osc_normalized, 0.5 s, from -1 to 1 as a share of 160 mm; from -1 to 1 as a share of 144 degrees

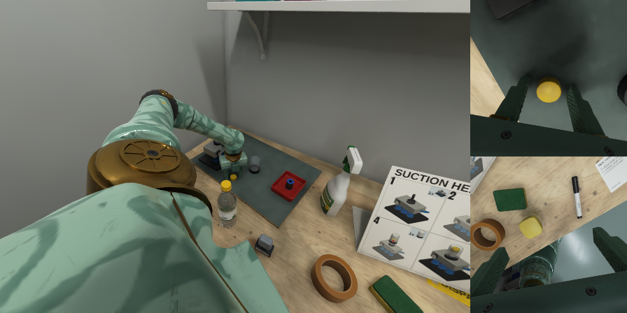R 465 -148 297, 0 0 -100, 9 -100 0, 110. L 319 566 26, 0 1 -100, 98 -22 0, 50. Base. Head 62 41. Camera 68 75 618, 36 67 -65, 88 -47 0

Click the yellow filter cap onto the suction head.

[0.000, 0.000, 0.000, 0.000, 0.000, 0.000, -1.00, 0.000, 0.000, 0.018, 0.000, 0.000, 0.000, 1.00, 0.000, 0.000, 0.000, 0.000, 0.000]
